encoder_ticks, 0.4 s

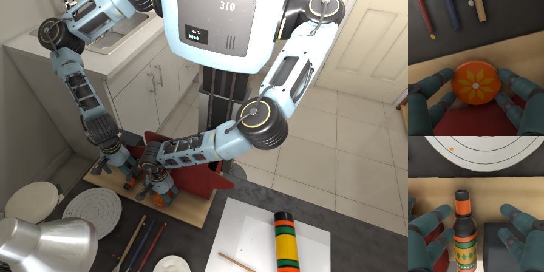R joints 49 51 -87 105 57 -69 148, 385 -207 90, 0 0 -100, 1 -100 0, 61, tips 19 -39 131, 19 39 131, -19 39 131, -19 -38 131. L joints 65 -4 -117 65 75 -58 155, 389 -51 42, 0 0 -100, -25 -97 0, 56, tips 19 36 131, 19 -36 131, -19 -36 131, -19 35 131. Torso joints 819. Base. Camera 678 189 785, -61 -21 -76, -38 93 4
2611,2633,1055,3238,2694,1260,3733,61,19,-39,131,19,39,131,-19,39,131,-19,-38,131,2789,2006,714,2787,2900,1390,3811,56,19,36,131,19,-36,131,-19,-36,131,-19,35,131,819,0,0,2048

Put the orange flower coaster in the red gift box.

2611,2633,1055,3238,2694,1260,3733,62,19,-39,131,19,39,131,-19,39,131,-19,-39,131,2816,2023,728,2832,2904,1367,3825,41,19,33,131,19,-33,131,-19,-32,131,-19,33,131,819,0,0,2048
